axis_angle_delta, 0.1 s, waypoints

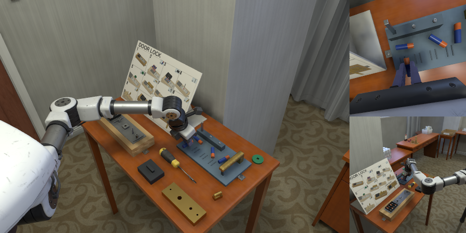R 789 -146 46, 29 -12 -95, -37 -93 1, 13. Base. Camera 79 -504 865, 65 38 -65, 48 -88 -4

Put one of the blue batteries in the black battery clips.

position: 0.1 3.8 2.1; rotation: 0.20 0.02 -0.98 0.7; gripper: 0.0
base: 0.0 0.0 0.0
